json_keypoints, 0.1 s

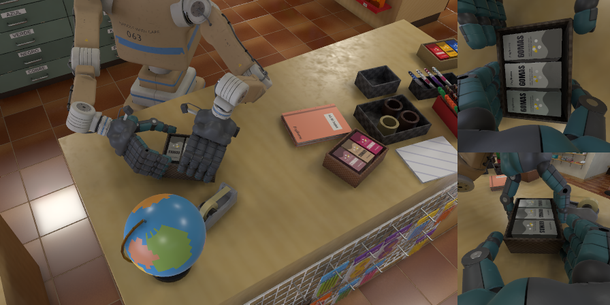R 662 287 68, -16 90 -41, 99 17 -1, 132, tips 0 -82 181, 43 76 184, 14 76 184, -14 76 184, -43 76 184. L 646 401 50, 23 -31 -92, -97 -14 -20, 131, tips 0 81 181, 43 -76 184, 14 -76 184, -14 -76 184, -43 -76 184. Camera 1434 682 1034, -64 -15 -76, -26 96 3
{"right": {"points": [680.9, 178.9, 116.9, 586.9, 273.9, 68.9, 736.7, 299.9, 67.7], "thumb": [0.0, -81.5, 181.1], "index": [42.7, 76.3, 184.0], "middle": [14.2, 76.3, 184.0], "ring": [-14.2, 76.3, 184.0], "little": [-42.7, 76.3, 184.0]}, "left": {"points": [618.1, 438.3, 160.5, 572.5, 391.0, 34.9, 719.1, 411.7, 64.6], "thumb": [0.0, 81.0, 180.6], "index": [42.7, -75.8, 183.5], "middle": [14.2, -75.8, 183.5], "ring": [-14.2, -75.8, 183.5], "little": [-42.7, -75.7, 183.5]}}

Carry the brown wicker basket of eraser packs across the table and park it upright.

{"right": {"points": [680.8, 180.5, 115.7, 592.6, 276.6, 67.4, 731.4, 300.3, 66.3], "thumb": [0.0, -72.5, 180.1], "index": [42.7, 73.3, 183.0], "middle": [14.2, 73.3, 183.0], "ring": [-14.2, 79.3, 183.0], "little": [-42.7, 73.3, 183.0]}, "left": {"points": [617.8, 438.8, 160.2, 579.9, 392.3, 35.9, 711.9, 411.1, 63.2], "thumb": [0.0, 61.5, 183.5], "index": [42.7, -68.0, 184.7], "middle": [14.2, -68.5, 184.7], "ring": [-14.2, -68.0, 184.7], "little": [-42.7, -68.0, 184.7]}}
